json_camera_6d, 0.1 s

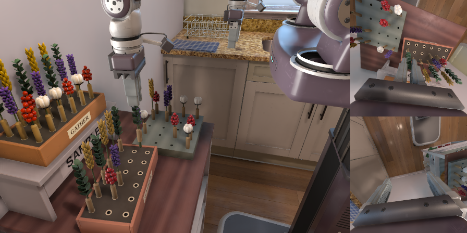R 234 -303 959, 1 84 54, -32 51 -80, 94. L -102 -45 598, 2 84 54, -14 54 -83, 14. Base. Camera 511, -1 -84 -54
{"right": {"position": [0.234, -0.303, 0.959], "rotation": [0.948, 0.162, -0.273, -0.317, 0.512, -0.798], "gripper": 0.094}, "left": {"position": [-0.102, -0.045, 0.598], "rotation": [0.990, 0.054, -0.128, -0.136, 0.539, -0.831], "gripper": 0.014}, "base": [0.000, 0.000, 0.000]}

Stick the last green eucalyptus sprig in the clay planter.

{"right": {"position": [0.234, -0.303, 0.958], "rotation": [0.948, 0.163, -0.273, -0.317, 0.513, -0.798], "gripper": 0.094}, "left": {"position": [-0.121, -0.022, 0.562], "rotation": [0.991, 0.056, -0.125, -0.136, 0.531, -0.836], "gripper": 0.012}, "base": [0.000, 0.000, 0.000]}
